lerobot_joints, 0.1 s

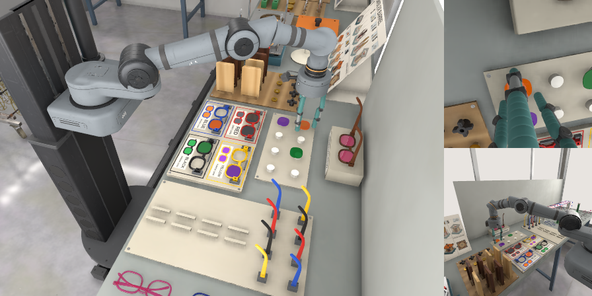R joints -7 -17 70 35 -27 89 -34, 688 230 25, 1 -1 -100, 54 -84 1, 57. Torso joints 729. Camera 657 -666 768, -20 67 -72, 96 28 0
{"j1.pos": -7.3, "j2.pos": -17.0, "j3.pos": 69.9, "j4.pos": 35.1, "j5.pos": -27.0, "j6.pos": 89.2, "j7.pos": -34.3, "grip.pos": 44, "t1.pos": 729.4}

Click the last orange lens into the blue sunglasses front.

{"j1.pos": -7.1, "j2.pos": -17.3, "j3.pos": 69.9, "j4.pos": 35.3, "j5.pos": -26.8, "j6.pos": 88.7, "j7.pos": -34.1, "grip.pos": 44, "t1.pos": 729.4}
